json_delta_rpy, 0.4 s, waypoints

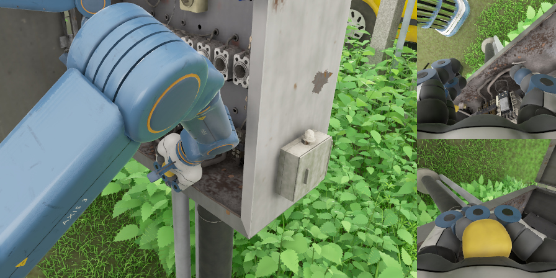R 497 21 70, 4 67 -74, -3 74 67, 0, tips 0 -20 119, 16 -16 73, -16 -15 79. L 489 224 182, 0 0 -100, 66 75 0, 66, tips 0 45 116, 16 -44 117, -15 -43 117. Camera 85 -517 543, 61 61 -50, 71 -70 1

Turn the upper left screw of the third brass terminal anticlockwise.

{"right": {"position": {"x": 1.2, "y": -18.6, "z": -8.8}, "rotation": {"roll": -26.1, "pitch": -0.1, "yaw": 0.0}, "grip": 0.10, "thumb": {"thumb_x": 0.0, "thumb_y": 0.3, "thumb_z": 0.0}, "index": {"index_x": -2.2, "index_y": 38.4, "index_z": -44.4}, "middle": {"middle_x": 0.3, "middle_y": 40.1, "middle_z": -50.9}}, "left": {"position": {"x": 0.1, "y": 0.2, "z": 0.0}, "thumb": {"thumb_x": 0.0, "thumb_y": 0.7, "thumb_z": -0.3}, "index": {"index_x": -0.1, "index_y": 0.2, "index_z": 0.0}, "middle": {"middle_x": -0.3, "middle_y": -0.3, "middle_z": -0.1}}}
